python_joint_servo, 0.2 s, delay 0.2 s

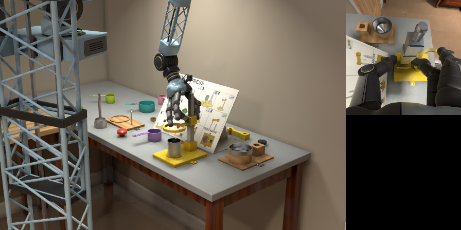R joints 41 66 18 120 -98 59 -92, 420 -361 173, -30 -60 -74, -92 40 5, 31, tips 0 -27 175, 30 94 177, 0 27 177, -30 94 176. Torso joints 772. Base. Camera -1373 -1223 851, 84 44 -32, 47 -88 1
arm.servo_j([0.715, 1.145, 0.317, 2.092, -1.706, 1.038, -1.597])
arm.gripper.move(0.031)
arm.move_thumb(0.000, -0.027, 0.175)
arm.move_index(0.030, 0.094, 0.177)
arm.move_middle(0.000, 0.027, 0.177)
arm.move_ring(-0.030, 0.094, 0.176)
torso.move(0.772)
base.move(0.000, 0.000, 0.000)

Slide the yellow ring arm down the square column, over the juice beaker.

arm.servo_j([0.712, 1.162, 0.310, 2.080, -1.717, 1.032, -1.590])
arm.gripper.move(0.016)
arm.move_thumb(0.000, -0.023, 0.174)
arm.move_index(0.030, 0.094, 0.176)
arm.move_middle(0.000, 0.017, 0.174)
arm.move_ring(-0.030, 0.093, 0.176)
